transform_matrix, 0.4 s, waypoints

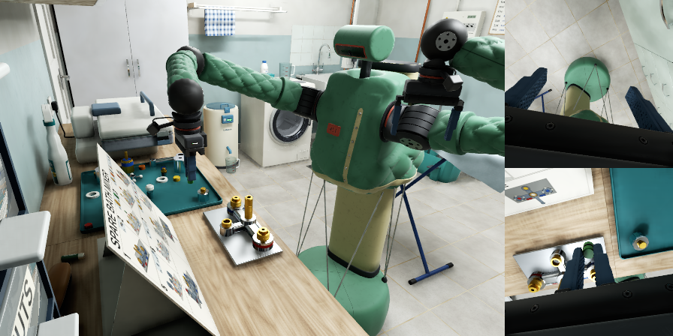R 814 -53 1016, 0 0 -100, -29 -96 0, 14. L 416 362 1157, -1 0 -100, 50 -86 0, 110. Base. Camera 1226 622 1384, -63 -66 -41, -73 68 2
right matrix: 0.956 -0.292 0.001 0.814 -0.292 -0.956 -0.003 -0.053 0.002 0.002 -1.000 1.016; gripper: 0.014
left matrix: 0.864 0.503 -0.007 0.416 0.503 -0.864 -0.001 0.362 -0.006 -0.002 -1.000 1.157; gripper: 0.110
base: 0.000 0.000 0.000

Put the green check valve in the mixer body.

right matrix: 0.957 -0.291 0.002 0.788 -0.291 -0.957 0.002 0.033 0.001 -0.002 -1.000 0.980; gripper: 0.000
left matrix: 0.864 0.503 -0.007 0.416 0.503 -0.864 0.000 0.362 -0.006 -0.003 -1.000 1.157
